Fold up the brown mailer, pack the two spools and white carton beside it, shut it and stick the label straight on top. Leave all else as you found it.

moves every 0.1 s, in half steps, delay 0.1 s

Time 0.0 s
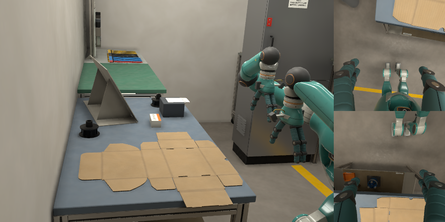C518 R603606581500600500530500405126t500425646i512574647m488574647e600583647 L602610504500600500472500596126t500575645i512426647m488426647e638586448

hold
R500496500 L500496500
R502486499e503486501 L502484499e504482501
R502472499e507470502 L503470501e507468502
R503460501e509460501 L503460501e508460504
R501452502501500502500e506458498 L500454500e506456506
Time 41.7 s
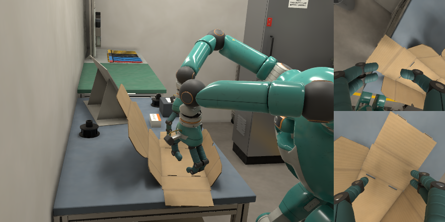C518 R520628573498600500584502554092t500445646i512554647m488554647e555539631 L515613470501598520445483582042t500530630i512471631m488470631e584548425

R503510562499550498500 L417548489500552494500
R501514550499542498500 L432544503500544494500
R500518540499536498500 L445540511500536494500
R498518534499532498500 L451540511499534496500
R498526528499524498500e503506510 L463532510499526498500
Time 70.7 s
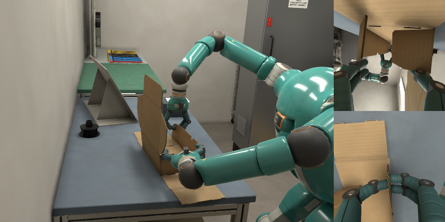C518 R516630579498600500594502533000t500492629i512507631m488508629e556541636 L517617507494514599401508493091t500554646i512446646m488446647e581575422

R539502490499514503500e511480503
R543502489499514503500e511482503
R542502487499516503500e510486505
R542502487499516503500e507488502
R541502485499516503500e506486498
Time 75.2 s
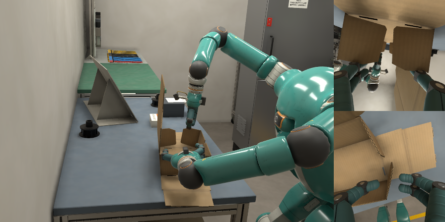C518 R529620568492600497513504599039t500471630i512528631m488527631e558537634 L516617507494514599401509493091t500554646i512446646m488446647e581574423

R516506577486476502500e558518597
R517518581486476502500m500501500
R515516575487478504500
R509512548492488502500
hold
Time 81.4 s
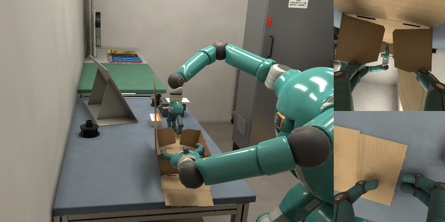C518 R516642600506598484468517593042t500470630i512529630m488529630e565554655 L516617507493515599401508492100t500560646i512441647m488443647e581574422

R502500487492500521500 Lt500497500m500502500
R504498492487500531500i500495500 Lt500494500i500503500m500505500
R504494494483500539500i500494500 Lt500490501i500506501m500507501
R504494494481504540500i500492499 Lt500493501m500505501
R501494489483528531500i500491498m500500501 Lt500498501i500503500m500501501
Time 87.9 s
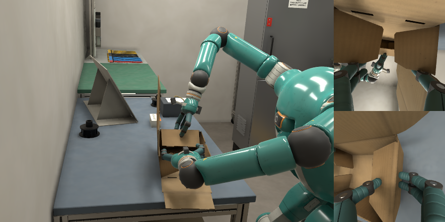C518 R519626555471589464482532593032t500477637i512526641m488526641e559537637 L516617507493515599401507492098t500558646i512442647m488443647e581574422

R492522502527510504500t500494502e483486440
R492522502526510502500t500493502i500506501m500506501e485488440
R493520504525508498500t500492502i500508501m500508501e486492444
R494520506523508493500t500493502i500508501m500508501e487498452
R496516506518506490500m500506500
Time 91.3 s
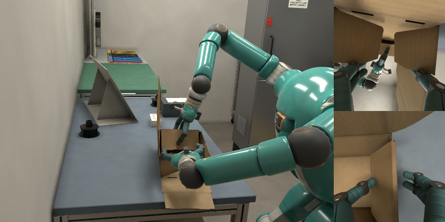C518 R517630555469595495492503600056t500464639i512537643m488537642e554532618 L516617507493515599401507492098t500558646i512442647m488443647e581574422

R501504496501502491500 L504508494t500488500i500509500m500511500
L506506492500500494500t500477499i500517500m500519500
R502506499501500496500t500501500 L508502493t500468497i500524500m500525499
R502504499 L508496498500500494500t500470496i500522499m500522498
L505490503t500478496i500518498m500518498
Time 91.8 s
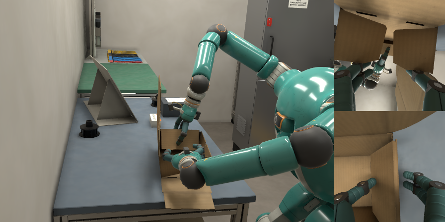C518 R517631555472596496493502600055t500464639i512537643m488537642e554533618 L517617506493515599401510491064t500540645i512456647m488460647e582574421

L504484505501500497500t500491498i500512498m500508499
L502478508499500498500t500501500i500504499m500501500
L502476512491500497500t500508502i500497500m500494501
L501476516477500495500t500521499i500486497m500485497
L500476519471500495500t500516501i500488500m500487500
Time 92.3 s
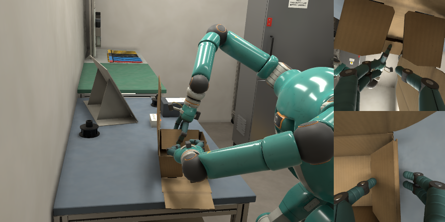C518 R517631555472596496493502600055t500464639i512537643m488537642e554533618 L518612507493518598401513491032t500523642i512473645m488474645e583570421

L500476519467500494500t500514498i500491496m500490496e497436516
L502476518465498494500t500502495i500497497m500496497e492432521
L501478523463500497500t500494498i500504499m500504499e493430525
R501502502 L499494536461510510500t500501498i500500496m500501496
L496508552457520524500t500501500i500499500m500499500
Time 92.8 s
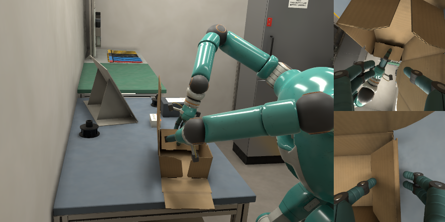C518 R517631555473596496493502600055t500464639i512537643m488537642e554533618 L519606513494548588402514486058t500538639i512462642m488462642e582553425

L496522560455524529500t500497500i500503499m500503499
L495524564458522526500t500500498i500498500m500498500
L495536575471512515500t500495500i500505498m500505498
L493550584485504505500t500504499i500498497m500499497
L494574567496500501500t500499500i500501500m500501500
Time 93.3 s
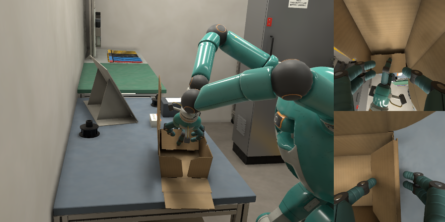C518 R518631555473596496493502600055t500464639i512537643m488537642e554533618 L518611527494574567400491502055t500536639i512464641m488463641e571540443

L498592547503500501500t500494497i500504499m500504499
L496584554509500501500t500502499i500498500m500498500
L495562571511500503500t500504499
R500504500 L497532558509498501500
R499504498i500499500m500499500 L498508534m500497500
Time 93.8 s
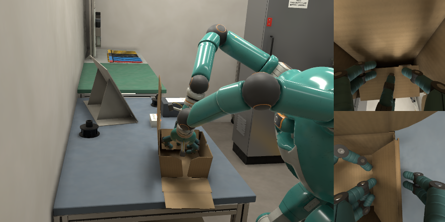C518 R518631555473596496493502600055t500465639i512537643m488537642e554533618 L516633547494573568401489503054t500536637i512464639m488465638e559553456

R500504494t500501500 L498494520
R499508492t500502499i500497499m500496499 L498490520500500500500t500502501m500498500
R499510492t500503499i500495499m500495499 L498488520
R502508493t500503499i500494499m500493499 L500488519
R501508491t500503500 L500490519t500503501
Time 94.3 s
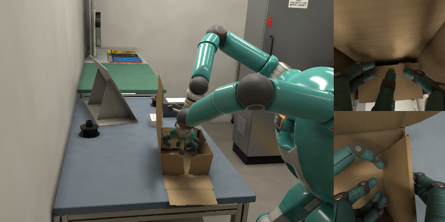C518 R517632555473596497493501600057t500466639i512540642m488540642e553534617 L516632553493572569401489502058t500538637i512462639m488462638e558553460

R501508491t500503500i500492500m500492500 L500492519
R501508489t500503499i500491499m500491499 L500490519
Rt500503499m500490499 L500490519t500503501m500500501
R503506489t500503499i500489499m500489499 L501490516
R503506489m500488499 L501492516
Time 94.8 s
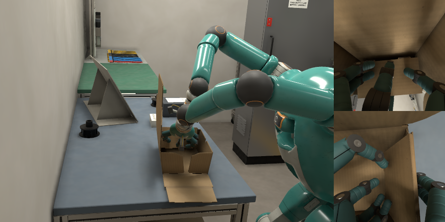C518 R517633555473596497494501600054t500470638i512541642m488541642e553534616 L516630555493572569401489502059t500538637i512462639m488461637e558551461

R502508487t500503500i500488499 L500494515t500503502m500501502
Rt500503500i500487499m500487499 L500496513
R502506487t500503500m500486499 L502496512
Rt500502499i500486499 L500496513
Rt500502498i500485498m500485498 L500496513t500503501
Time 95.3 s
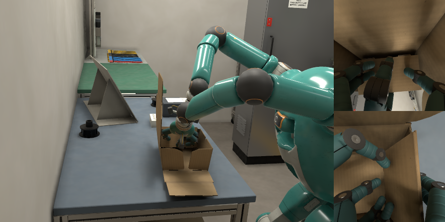C518 R517634555473596498494500600049t500475637i512541642m488541642e553535616 L516628556493572569401489502059t500539637i512462639m488462638e558550462

Rt500502499m500484498
Rt500502499i500484498 L501498510
Rt500502500i500484498m500484498
Rt500503499i500483498m500483498 L501510508
Rm500483498 L501522508t500502501
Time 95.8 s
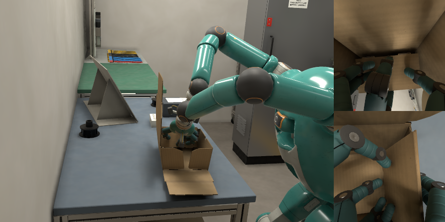C518 R517634555473596498494500600045t500478636i512540642m488540641e553535616 L516628556493572569401489502060t500539637i512462639m488462638e558550462

Rt500502499i500483497m500482497 L501532508
Rt500502499i500483497 L501542510
R502502487t500502499i500483497m500482497 L502552512
Rt500502499i500483497 L504554513
R502500487t500502500i500482497m500482497 L504548513m500500504
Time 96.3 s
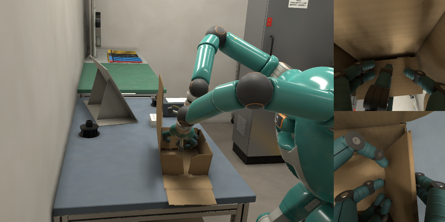C518 R517634555473596498494500600040t500481635i512538642m488538641e553535616 L515631555492571570401487501058t500538636i512462639m488463636e557554461

R496502501500500500500t500503500m500481497 L497498503500500500500t500503503i500500499
Rt500503498i500482495m500481495 L497492505m500498505
Lt500502502
Lm500498502
Rt500500499m500489497
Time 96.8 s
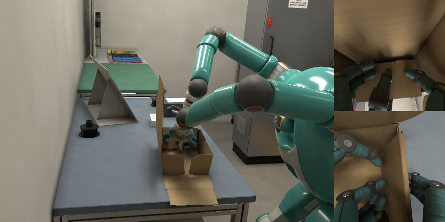C518 R517635557473596499494499600028t500484633i512529640m488530640e553535617 L515632554492570571401487501059t500539637i512463638m488464638e558555460

R503498489496498499500 L502504508497500499500m500497502
R503500495487492498500 L508508504497500497500
R503500501477486499500i500490496m500489496 L513514500494498496500
R503496501475488500500t500501498i500487493m500487493 L511518503t500501500m500495501
R503492497479492498500t500509489i500484486m500484486 L505516509
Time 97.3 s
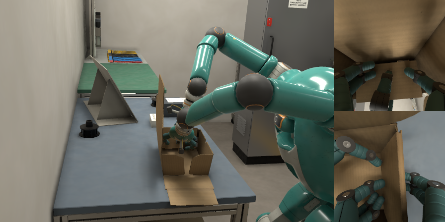C518 R517634558473596490490508599027t500483633i512527639m488527639e554536623 L515632554492572569401488500059t500540638i512463638m488464639e558553460

R502492493482494497500t500506492i500489490m500489490 L503512516
R501490489487496500500i500491492m500491492 L501506523m500495502
R501488485492496501500t500502497i500492495m500491495 L502502525
Rt500499500i500492496m500491496 L502496527t500501500m500497502
R502490479t500496502m500490496 L501492529
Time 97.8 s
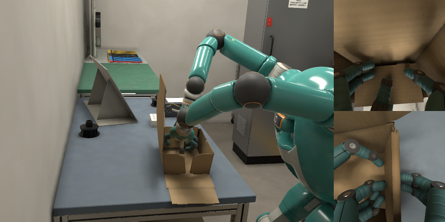C518 R517634559476594477486520597025t500486626i512528633m488528633e556539632 L516633556492572568401489500059t500539637i512463638m488461638e557553463

Rt500499500i500487494m500486494 L502490531
Rt500504498i500482493m500481493 L502488531m500498502
R502492474t500506497i500480492m500479492 L501486529t500502502m500499502
Rt500506497i500480492m500479492 L501486529m500500502
Ri500480492m500478492 L502486531m500501502
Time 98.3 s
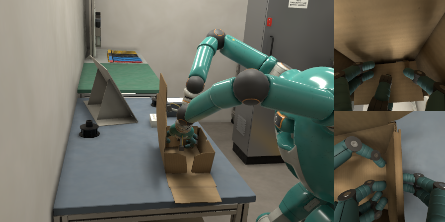C518 R517634560476594478487520597028t500486626i512531633m488532633e556539632 L515632558492573568401489500059t500537636i512463638m488460638e557551465

Rt500502499 L502486533m500502502
Rt500501500 L502488533t500504503
R503492470 L502488531t500505503m500503502
Rt500500501 Lm500504502
Rm500480493 L503494528m500504501
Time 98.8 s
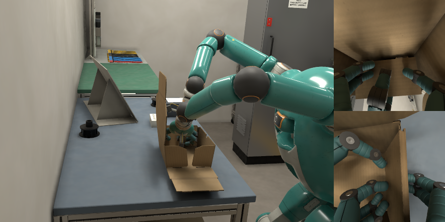C518 R517634560476594477487520597024t500490624i512531632m488531632e556539633 L515629559492573568401489500058t500536636i512463638m488459638e557550466

Rt500500501i500480492 L502496527t500506502m500504501
Ri500479492m500479492 Lm500504501
Rt500502500i500478491m500478491 L502502520t500506502
Rt500503500i500477490 L502504518m500503502
Rt500504499i500475489m500477489
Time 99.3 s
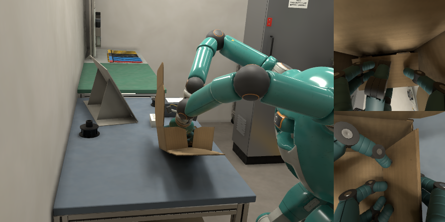C518 R517635559476594476487521597027t500488624i512532634m488531634e555540632 L515627561492572569401489500058t500538636i512463638m488462638e557549467

Rt500505499m500476489 L503506516
hold
hold
Lm500501502
hold
Lm500500502
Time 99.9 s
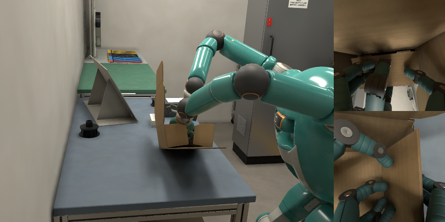C518 R517635559476594476487522597026t500488623i512532634m488531634e555540632 L515627561492572569401489500058t500538636i512463638m488464638e557549467

R503482478 L501508516
R503482476 L502508518t500503503
L502508518m500500502
R502482474 L502510520m500499502
R504480472 L503510522t500504502
L503510522t500504502
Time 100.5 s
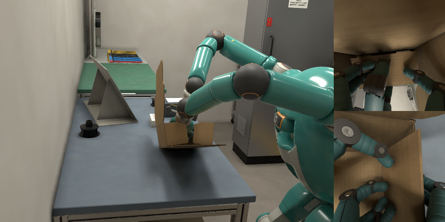C518 R517635559477594476487522597026t500489623i512533634m488531634e555540632 L515627562492572569401489500058t500538636i512463638m488463638e557548468

L503510522i500500501
hold
hold
hold
R502480472504498505500 L506516511
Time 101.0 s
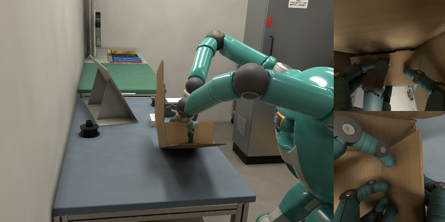C518 R517635559477594476487521597026t500489623i512533634m488531634e555540632 L515627562492573568401489500057t500537636i512462638m488462638e557548468

R502480474508498506500 L506522498
R501482477512500505500t500504500 L507528489t500504502i500499501
R498484482512500505500 L507532483
R498484486511500503500 L508536479
R497486490513502502500t500507497 L506538479497502497500
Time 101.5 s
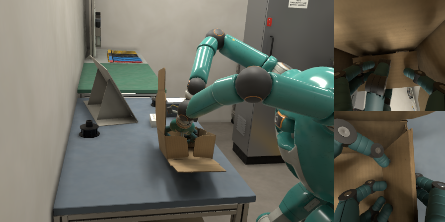C518 R517635558475595483488514598025t500486626i512529634m488528634e554538628 L515628558491571569401488500058t500538636i512462639m488463638e557550464

R499488490512502505500t500508494i500481490m500481490 L507532481m500498503
R499490492512502505500t500505496i500485492m500484492e500480466 L506522479i500500499m500498502
R499494496513502502500t500502499i500489494m500488494 L505516477m500498501
R497498499513504500500t500499501i500493496m500492496 L505514475t500499500m500498500
Rt500499502i500496498m500495497 L503508482m500500499
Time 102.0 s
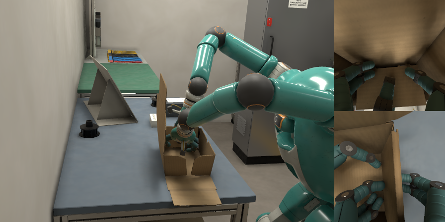C518 R517634557473596492490505599024t500483626i512524632m488525632e553535621 L516633552492572569401489501062t500541638i512462638m488462640e558553459

Rt500498501i500498499m500497498 Lm500501498
Rt500498501i500499500m500499499
hold
R500500500501500502500 Lt500499500
Ri500500499m500499500
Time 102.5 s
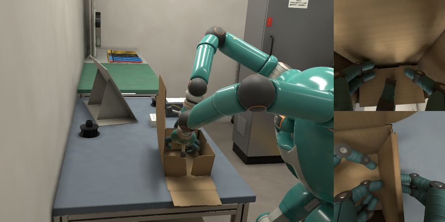C518 R517634557473596496491502600027t500479628i512523631m488523631e553535619 L517634550493572569401489501060t500539637i512462638m488463638e558554458

hold
Rt500500501
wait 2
R502500499 L502500499
hold
Rt500499500
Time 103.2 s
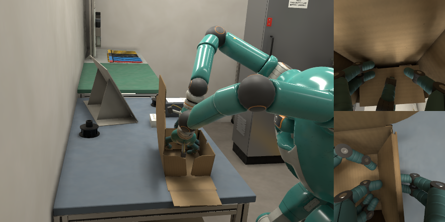C518 R517634557472596496491502600028t500478629i512523630m488524631e553535619 L517634550493572569401489501059t500539637i512462638m488463638e558554458

hold
hold
hold
hold
R503506501501500497500t500502499i500499500
R503510501503498497500t500507497i500497500m500497499
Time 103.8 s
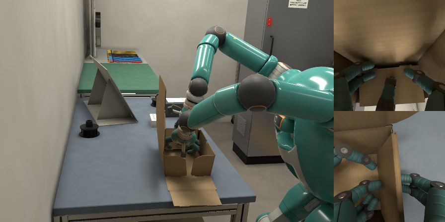C518 R517634557473596496491502600030t500477629i512523630m488524631e553535619 L517634550493572569401489501059t500539637i512462638m488463638e558554458

R504512499503498497500t500511495i500495499m500494498
R504512499501498497500t500513493i500493498m500492497
R504512501501498497500t500512493i500492497m500491496
R504514501503498497500t500511494i500490497m500490497
R505512503t500512493i500490497m500490497
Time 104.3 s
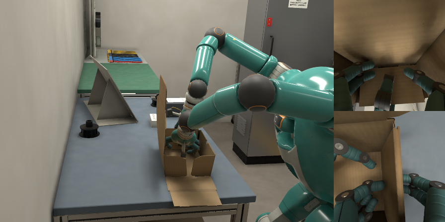C518 R518636557475597497489500599021t500483626i512521630m488521630e552536618 L517634550493572569401489501059t500539637i512462638m488463638e558554458

R506510504
R504510505499500498500t500513493i500489497m500489497
Ri500489498
hold
hold
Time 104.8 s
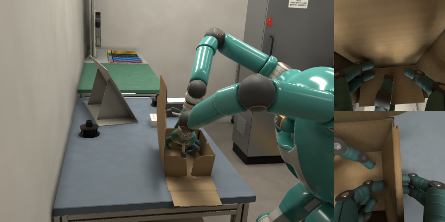C518 R518636558476597497489500599019t500484626i512520629m488520629e552536618 L517634550493572569401489501059t500539637i512462638m488463638e558554458

Rt500514491 L500500500
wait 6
R504506505 L505506503500496500500
R504502505499498498500t500514490i500490498m500490498 L508512504500494500500
R504502505493498498500t500516489i500489497m500489497 L505510509501496502500
R503504503487496498500 L502508512i500499501
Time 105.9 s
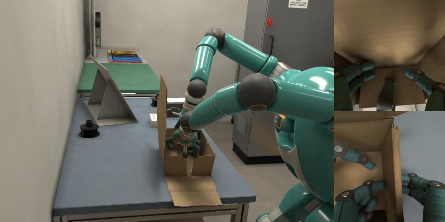C518 R518636558476597497488500599018t500484627i512519630m488520630e552536619 L518635550491572569401489498058t500539637i512463637m488463638e559553458

R503504503484494497500 L500508513i500498502
R503504503482494497500 L500508513i500498503
R503504503482494497500t500516487i500489497m500489497 L500508513i500497503
R503504503482494497500 L500508513
R503506501480494496500 L498508513i500496503
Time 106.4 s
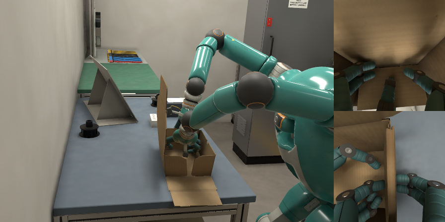C518 R518636558478596482485515598017t500484628i512519630m488519630e554539628 L518635553490572568401489498058t500539637i512464637m488463638e558553460

R503506501480494496500t500517486m500490498 L498508513i500495503
R503506501480494498500 L498508513i500495503
R502504499480494498500e510512530 L499510515i500495503
R504504499480494496500 L499510517t500501500i500495503
R503502497478494497500t500516485i500488497m500488496 L500510519i500495503m500500501
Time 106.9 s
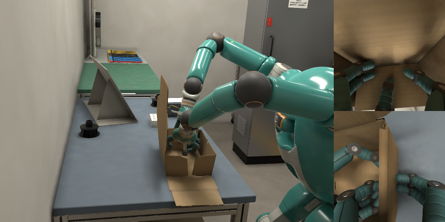C518 R518635559481592466481530593017t500486628i512520631m488520631e556543637 L517635555490572568401489498057t500538637i512464638m488462638e557553462

R503502495478494497500 L498510521i500495503
R502502493479494498500 L499510523t500502501i500495503m500500501
R501500491483496499500 L500510519501500502500t500503501i500495503
hold
Lt500504502i500494503
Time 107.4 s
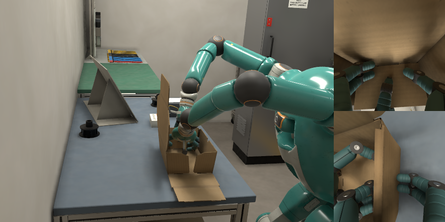C518 R518635560484587454479542588018t500486627i512522632m488522631e559548645 L517635557490572568401490497057t500537636i512463638m488462638e557552464

Lm500501501
Lt500504502
Lt500505502
Li500494502
R502500487491498499500 L500514515m500501501
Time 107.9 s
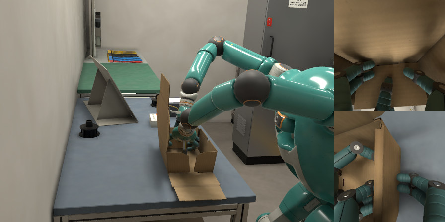C518 R518635560484587454479543588018t500487627i512522632m488522631e559548645 L517634557490572568401489497058t500537636i512463639m488462638e557552464

R502498487487498498500 Lt500505502
R502496487487496498500 L501514516t500506502
R503496484487496498500 Li500494501
R503494484485496499500 L500514519
R503494484485496500500
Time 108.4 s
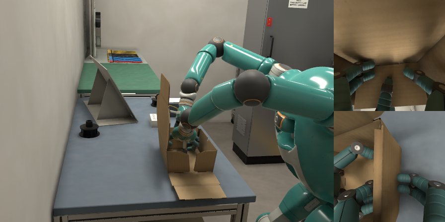C518 R518635560485585450479547586018t500487627i512522632m488523631e560550647 L517634557490572568401489497058t500537636i512463638m488462638e557552464

R503494482485496500500t500510493i500481491m500481491 L500514521i500494502
R504492480485496499500
R504492480485496499500 L501514523
R504490480485496500500
R504488480487496500500 L502512525
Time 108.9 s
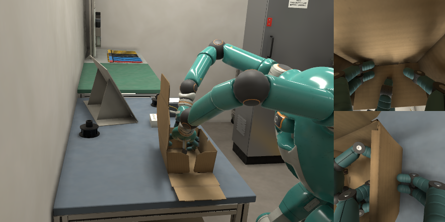C518 R518635560486582444478553582019t500486629i512522631m488523631e561553650 L517635558490572568401489497058t500537636i512462638m488462638e557552465

Lm500502502
L501512523i500494503
hold
Lt500507502
hold
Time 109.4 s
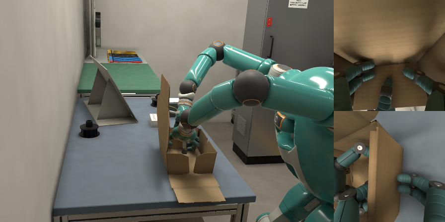C518 R518635560487580442478555581020t500486629i512522631m488523630e562554652 L517635558490572568401489497058t500537636i512462638m488462638e557552465

Li500494502
Lm500502502
hold
R502492480496498499500 L502512518501500502500
R502496487 L500512515m500503502
R501498491498500501500 L501512510501498502500
R503500495t500510493i500486495m500486495 L500512506i500493501m500502502
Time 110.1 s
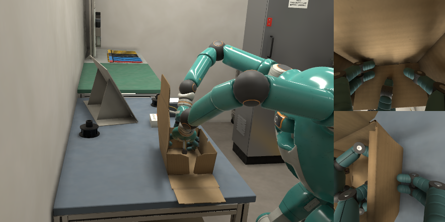C518 R518635561487581442477554581020t500486630i512522631m488522630e562554652 L517635558490572569401490497058t500538636i512463639m488462638e557552465

R504496501494496500500t500504498i500495499m500495499 L500512506
R506494504491494499500t500501500i500501500m500501500 L500512506t500504501
Rt500499499i500503500m500503500
Rt500498499i500504500m500504500
Rt500496499i500504500m500504500 Lt500501500
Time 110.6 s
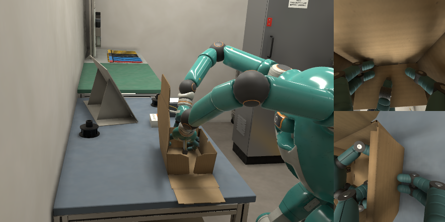C518 R519634561488580441476556579023t500483631i512524631m488524631e563555653 L517635558490572569401489496063t500542638i512461639m488462639e557552465

R500498500t500491500i500504500m500504500 Lt500499500
R501488502496500501500t500493500i500502500m500502500 Li500496501
R499476503496500499500i500498500m500499500 Lt500499500m500502500
R498470501m500497500 Lt500498500
R498470501497498499500t500499500
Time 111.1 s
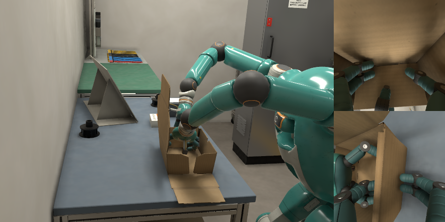C518 R519631561488578439476558578035t500475630i512528631m488528631e564555655 L517635558490572569401489496062t500541638i512461639m488462639e556553465

R500470500496498499500 Lt500498500i500497501
R500474500i500498499 Lt500498500i500498501
R500484494498500501500m500498499 L501502504m500502500
R501494489i500498499 L500492506
R500500487i500497499m500497499 L499486511t500498499i500498500m500502499
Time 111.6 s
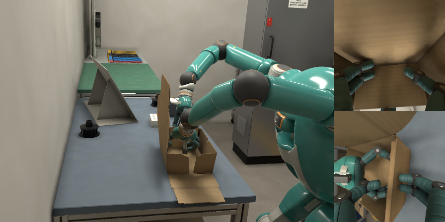C518 R519625561489577437475559577035t500475630i512527631m488527631e566554656 L517635558490572569401490496060t500539637i512461639m488462639e557552465

R502504487m500496499 L499484515i500500499
R502506487m500496500 L497484518i500503499
R504508486i500496500e493494490 L498486520
R503508484 L498486521t500501501m500500501
R505508484m500495501 L497484524t500502501
